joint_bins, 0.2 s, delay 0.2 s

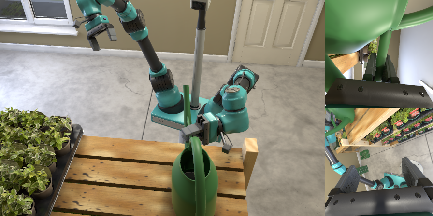R joints -21 10 48 8 93 -162, 508 -261 1540, 40 57 -72, 14 -81 -57, 94. L joints -6 32 40 50 48 18, 794 221 1462, 71 -70 -1, -10 -11 99, 15. Camera 1468 433 2232, -67 -30 -68, -40 92 -1

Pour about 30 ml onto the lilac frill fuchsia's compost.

128 128 128 128 128 128 255 130 127 131 138 126 121 115
